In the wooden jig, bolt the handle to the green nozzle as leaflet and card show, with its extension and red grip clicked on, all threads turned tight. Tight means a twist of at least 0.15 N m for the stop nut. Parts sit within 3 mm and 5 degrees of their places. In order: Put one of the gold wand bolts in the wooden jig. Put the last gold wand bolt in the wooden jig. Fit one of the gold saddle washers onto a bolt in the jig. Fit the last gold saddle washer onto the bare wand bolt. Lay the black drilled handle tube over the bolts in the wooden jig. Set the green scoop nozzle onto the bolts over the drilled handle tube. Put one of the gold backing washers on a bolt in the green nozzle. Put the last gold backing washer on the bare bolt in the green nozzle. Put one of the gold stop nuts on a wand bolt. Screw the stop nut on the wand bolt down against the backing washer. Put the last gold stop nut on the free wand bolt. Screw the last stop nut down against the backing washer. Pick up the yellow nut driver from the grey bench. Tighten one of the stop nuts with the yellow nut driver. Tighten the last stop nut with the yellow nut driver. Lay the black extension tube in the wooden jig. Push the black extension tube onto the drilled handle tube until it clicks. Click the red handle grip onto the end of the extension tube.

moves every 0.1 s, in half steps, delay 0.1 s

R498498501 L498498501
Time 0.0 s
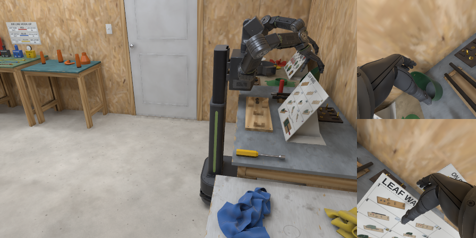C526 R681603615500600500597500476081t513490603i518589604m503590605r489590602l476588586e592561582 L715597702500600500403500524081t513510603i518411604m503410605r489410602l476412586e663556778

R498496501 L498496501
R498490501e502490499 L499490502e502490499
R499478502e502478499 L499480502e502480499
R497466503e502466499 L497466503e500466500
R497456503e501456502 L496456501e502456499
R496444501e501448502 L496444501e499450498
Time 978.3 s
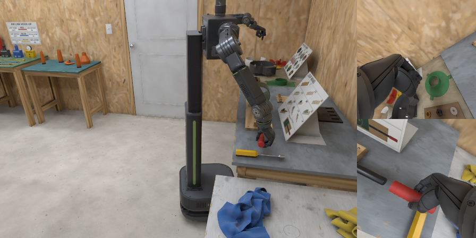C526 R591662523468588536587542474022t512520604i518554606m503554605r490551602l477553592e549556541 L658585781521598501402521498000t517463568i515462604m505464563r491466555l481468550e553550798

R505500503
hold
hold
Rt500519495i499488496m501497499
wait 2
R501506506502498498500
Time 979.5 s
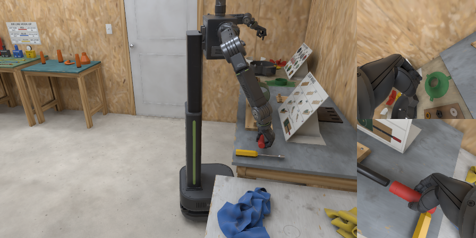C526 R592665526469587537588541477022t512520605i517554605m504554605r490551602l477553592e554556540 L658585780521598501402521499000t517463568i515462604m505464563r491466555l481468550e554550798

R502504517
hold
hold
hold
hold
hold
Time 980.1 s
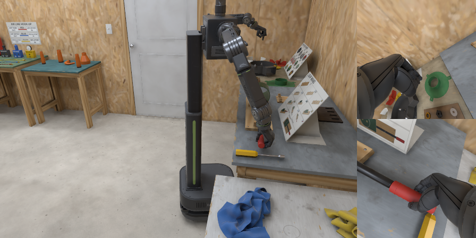C526 R592666528469587538588541478022t512520605i517554605m504554605r490551602l477553592e556556540 L659585780521598501402521499000t517463568i515462604m505464563r491466555l481468550e554550798

hold
R501500504
R500500508
R502500511502502500500
R502500511e509496498
R501500513e506494499
R501500513e506494499
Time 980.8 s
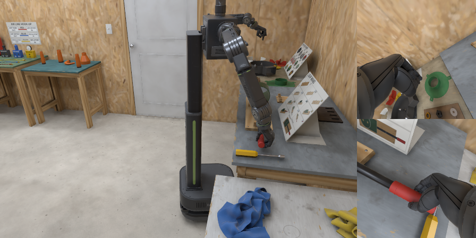C526 R593666529469587539588541477022t512520605i517554605m504554605r490551602l477553592e556556540 L658585780521598501402521499000t517463568i515462604m505464563r491466555l481468550e554550798

Re504496499
hold
hold
hold
hold
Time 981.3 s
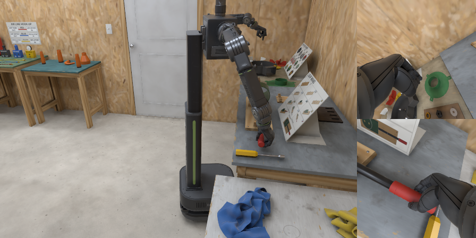C526 R593666531469587539588542477022t512520605i517554605m504554605r490551602l477553592e557555540 L659585780521598501402521499000t517463568i515462604m505464563r491466555l481468550e554550798

hold
hold
R498498502
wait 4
R499500504502498498500
R500502508505498497500
R499504512507500495500
R501504513509500496500
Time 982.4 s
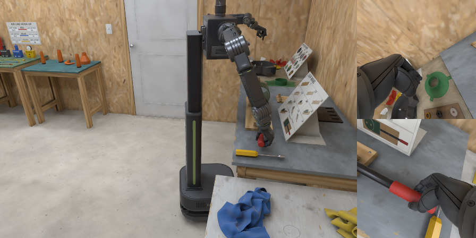C526 R594667532470586540589541479022t512520605i517554605m504554605r490551602l477553592e558555540 L659585780521598501402521499000t517463568i515462604m505464563r491466555l481468550e554550798

R501504513509500496500
R502504511509500498500
R502504511507500497500e517502498
R501502513506500499500e517502498
R501502515504500499500e515500499
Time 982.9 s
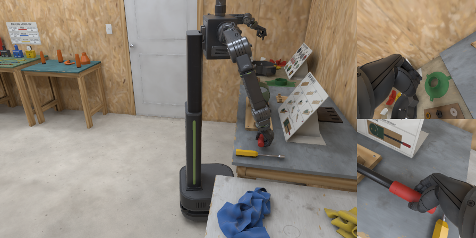C526 R594668534472584545590540481022t512520605i517554605m504554605r490551602l477553592e560557540 L659585780521598501402521499000t517463568i515462604m505464563r491466555l481468550e554550798

R501500515
R501500515
R501500513
R501498513
R501498513
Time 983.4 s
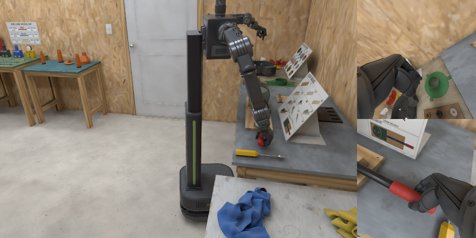C526 R595668537472584547590540482022t512520605i517554605m504554605r490551602l477553592e561556540 L659585780521598501402521499000t517463568i515462604m505464563r491466555l481468550e554550798

R500498510
hold
hold
R500500502
hold
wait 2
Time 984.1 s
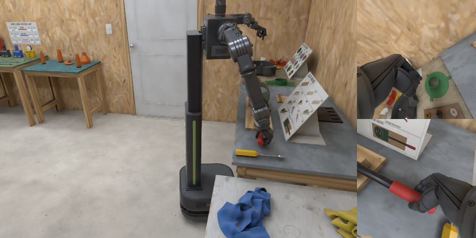C526 R595668539472584547590540482022t512520605i517554605m504554605r490551602l477553592e561556540 L659585780521598501402521499000t517463568i515462604m505464563r491466555l481468550e554550798

Rt501520494m499497498l501498500
R499498504t503533487i500481493m499493497r500497499
R500498508t505543477i499475489m500490495r500495498l501497499
R499498512t505543476i499474488
R501500513t505543476i497472487m501489495
R501500513
R503500515502500500500e507496497
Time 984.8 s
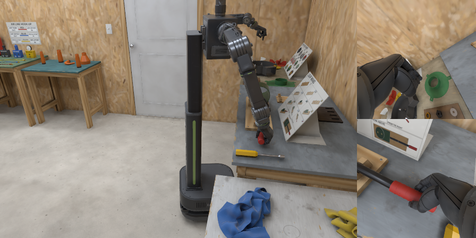C526 R595668540472584547590540482018t512522604i518555605m504552604r489549601l477552591e560556540 L659585780521598501402521499000t517463568i515462604m505464563r491466555l481468550e554550798

R503498515m500490496e507496497
R503500515e507496497
R503500515e504498499
R503500515
R503498515
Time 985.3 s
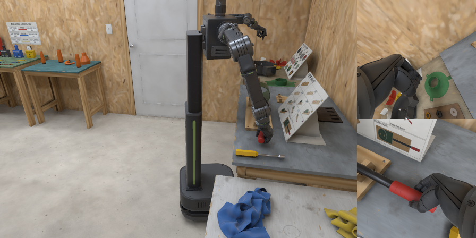C526 R596668543472583547590541482018t512522604i518555606m503552605r489550601l477552591e562555540 L659585780521598501402521499000t517463568i515462604m505464563r491466555l481468550e554550798

R501498515
R501500515
R503500515
R503500515
R503498515
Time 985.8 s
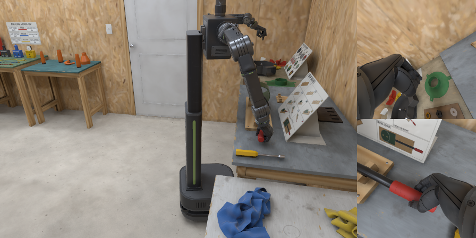C526 R597668546472583547590541482018t512522604i518555606m503552605r489550601l477552591e562555540 L659585780521598501402521499000t517463568i515462604m505464563r491466555l481468550e554550798

R501498515
R501498515i498471486
R501500515
R501500515
R503500515
